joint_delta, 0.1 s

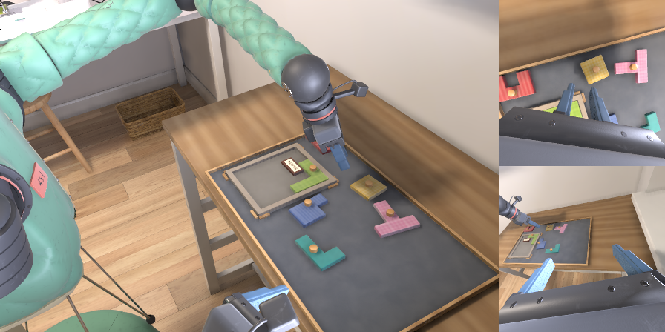R joints 82 128 -70 138 -65 37 -10, 433 -571 1000, 80 28 -52, 30 -95 -6, 110. L joints 100 17 -97 105 -101 75 66, 726 -166 841, 32 -15 -94, -42 -91 0, 28. Torso joints 453. Camera 297 -813 1460, 25 74 -63, 91 -40 -9

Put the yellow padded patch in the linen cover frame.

R500500502500501501501500 L492468498445508483446500 T499
